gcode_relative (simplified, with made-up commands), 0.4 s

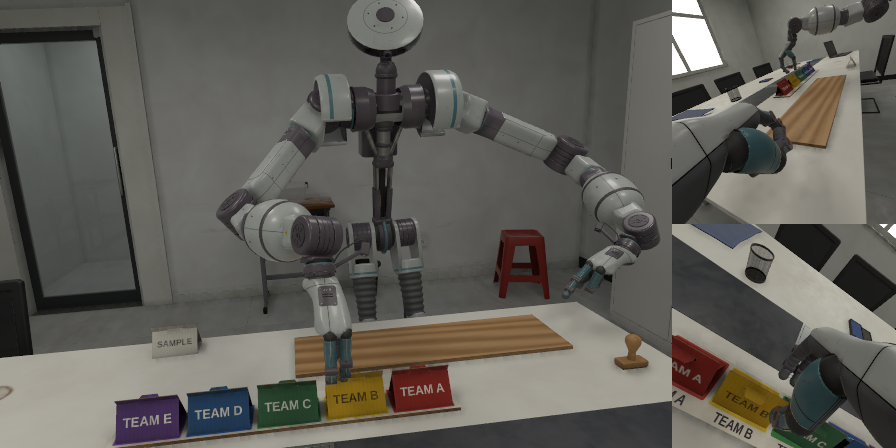R 759 -319 114, -19 1 -98, 98 -7 -19, 45, tips 21 26 153, 30 91 155, 5 91 155. L 503 411 66, -14 -39 -91, -58 78 -24, 0, tips 44 -96 117, 40 -136 150, 7 -50 80. Base. Camera 1549 -427 564, -97 15 -21, 16 99 -6

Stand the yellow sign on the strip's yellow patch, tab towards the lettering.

T1 G91 G1 X-58.6 Y3.1 Z54.5 A0.0 B0.0 C0.0 S69.6
T1 M100 (thumb) -0.1 -6.9 0.0
T1 M100 (index) 0.0 8.6 0.1
T1 M100 (middle) 0.0 8.6 0.1
